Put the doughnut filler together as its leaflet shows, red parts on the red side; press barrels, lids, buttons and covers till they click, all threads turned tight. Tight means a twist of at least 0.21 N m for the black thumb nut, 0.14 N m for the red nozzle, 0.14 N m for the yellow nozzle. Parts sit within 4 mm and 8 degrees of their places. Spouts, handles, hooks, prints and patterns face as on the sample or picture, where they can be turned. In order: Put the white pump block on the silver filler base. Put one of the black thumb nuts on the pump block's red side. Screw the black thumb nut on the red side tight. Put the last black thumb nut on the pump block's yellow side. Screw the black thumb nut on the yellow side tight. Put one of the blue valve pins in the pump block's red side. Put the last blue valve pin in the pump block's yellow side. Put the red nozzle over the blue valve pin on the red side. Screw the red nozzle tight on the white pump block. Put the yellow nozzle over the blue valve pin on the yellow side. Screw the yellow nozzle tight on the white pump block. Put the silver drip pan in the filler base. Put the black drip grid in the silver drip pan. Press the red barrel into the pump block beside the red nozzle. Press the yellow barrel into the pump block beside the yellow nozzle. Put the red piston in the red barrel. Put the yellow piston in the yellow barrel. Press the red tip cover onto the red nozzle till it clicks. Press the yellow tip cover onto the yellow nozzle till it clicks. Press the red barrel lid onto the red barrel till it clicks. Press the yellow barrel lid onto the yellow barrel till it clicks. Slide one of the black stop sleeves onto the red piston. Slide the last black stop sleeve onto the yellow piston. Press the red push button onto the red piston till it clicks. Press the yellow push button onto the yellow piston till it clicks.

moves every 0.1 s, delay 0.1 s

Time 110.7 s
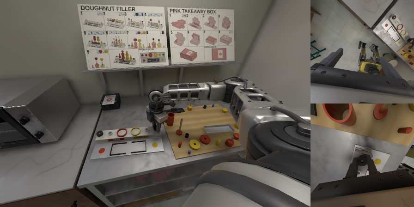C536 R501608342500600500542500409025e572545331 L416506256500600500580500561110e405476189 E462536

R500500500500555500500
R500500500500555500500
R500500501500555500500e501499500
R500500501500555500500
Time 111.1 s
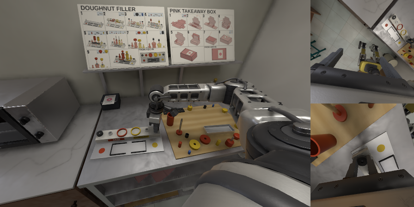C536 R501608342500600500461500408025e572546331 L416506256500600500580500561110e405476189 E462536

R500500501500555500500
R500500501500555500500
R500500501500555500500
R500500501500555500500
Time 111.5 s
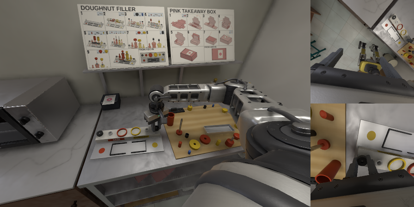C536 R501608342500600500406500466025e572547331 L416506256500600500580500561110e405476189 E462536

R500500501500555500500
R500500501500555500500e501499500
R500500501500555500500
R500500501500555500500
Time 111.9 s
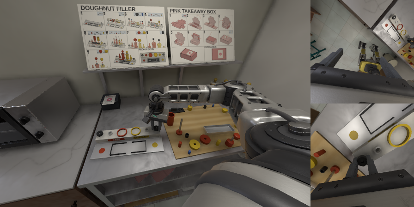C536 R501608342500600500411500546025e572548331 L416506256500600500580500561110e405476189 E462536

R500500501500553500500
R500500501500542500500
R500500501500529500510
R500500501500516500508
